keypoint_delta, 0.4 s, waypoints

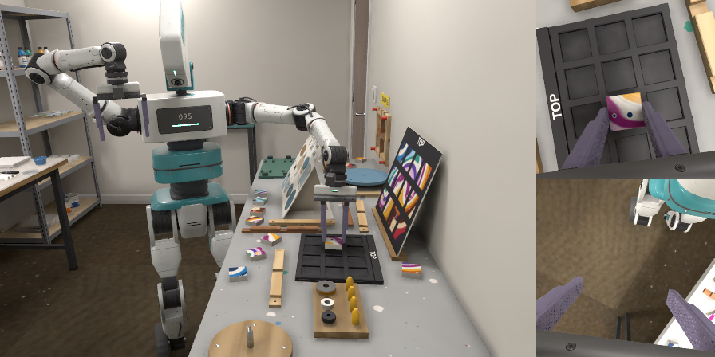R -479 264 1338, 0 100 0, 96 0 28, 128. L 185 582 1172, -5 97 -25, -98 -1 18, 50. Base. Camera 633, -1 31 95, 100 4 0

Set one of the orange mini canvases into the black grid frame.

R500500500 L499505501508500494497500501 B500500500
